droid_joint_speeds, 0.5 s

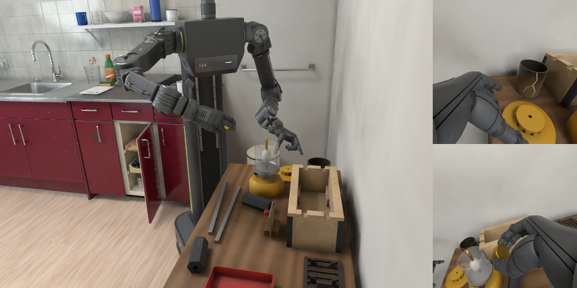R joints 74 41 -82 61 140 -53 -13, 619 -148 281, -34 71 -62, 90 43 0, 20, tips 13 24 104, 20 56 105, 6 57 105, -9 36 47, -18 35 43. L joints -8 20 -30 109 144 58 -56, 473 157 74, 64 -37 -67, -51 -86 -1, 61, tips 13 10 103, 13 -89 104, 5 -38 67, -9 -34 65, -18 -32 65. Torso joints 815. Base. Camera 1563 -506 624, -88 30 -37, 34 94 -5

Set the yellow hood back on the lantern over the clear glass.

[0.00, 0.00, 0.00, -0.01, 0.00, 0.00, 0.00, 0.94, 0.003, 0.000, 0.000, 0.000, 0.000, 0.000, 0.000, 0.000, 0.000, 0.000, 0.000, 0.000, 0.000, 0.000, 0.000, 0.07, -0.07, -0.02, -0.16, -0.04, -0.06, 0.04, 0.34, 0.000, -0.010, 0.001, -0.001, 0.011, 0.001, 0.000, 0.000, 0.000, 0.000, -0.002, -0.007, -0.001, 0.001, -0.003, 0.000, 0.000, 0.000, 0.000]
